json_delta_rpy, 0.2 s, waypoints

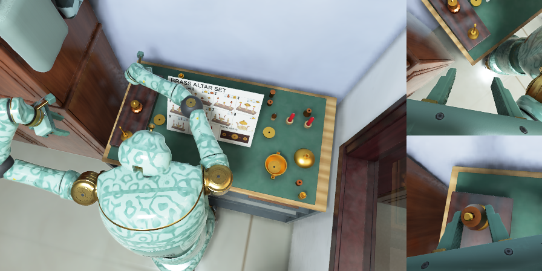R 716 78 131, 53 3 -85, 5 -100 0, 36. L 342 312 410, 13 -29 -95, -92 -39 -1, 58. Base. Camera -115 -197 1444, 35 0 -94, -6 -100 -2

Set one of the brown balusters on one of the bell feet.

{"right": {"position": {"x": 0.3, "y": -0.7, "z": -22.9}, "rotation": {"roll": 0.1, "pitch": 0.0, "yaw": 0.0}, "grip": 0.24}, "left": {"position": {"x": 0.1, "y": -0.4, "z": 0.0}}}
